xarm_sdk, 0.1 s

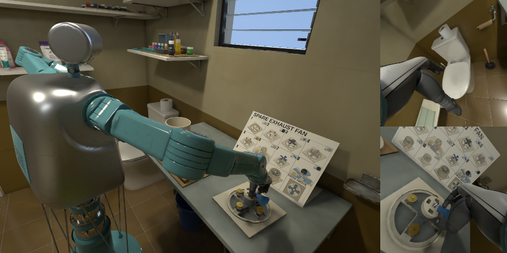R 413 -603 81, -2 3 -100, 96 -29 -3, 6, tips 17 31 107, 18 60 109, 6 45 63. L 366 446 157, 0 0 -100, -91 -42 0, 96, tips 15 12 123, 21 -106 124, 4 -106 125. Base. Camera -194 -767 627, 69 59 -42, 66 -75 4
right.set_servo_cartesian([412.5, -603.4, 80.9, -178.4, -1.4, 73.3])
right.set_gripper_position(51)
right.move_thumb(17.5, 31.5, 107.2)
right.move_index(18.3, 60.0, 108.7)
right.move_middle(6.4, 44.6, 62.7)
left.set_servo_cartesian([365.5, 446.2, 156.7, -180.0, -0.2, -64.9])
left.set_gripper_position(850)
left.move_thumb(15.2, 11.9, 123.1)
left.move_index(21.2, -105.6, 124.3)
left.move_middle(4.1, -106.2, 125.3)
base.move(0.0, 0.0, 0.0)

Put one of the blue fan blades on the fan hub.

right.set_servo_cartesian([412.5, -603.4, 81.9, -178.4, -1.4, 73.3])
right.set_gripper_position(83)
right.move_thumb(17.5, 28.5, 107.2)
right.move_index(18.2, 62.0, 108.7)
right.move_middle(6.4, 44.6, 62.6)
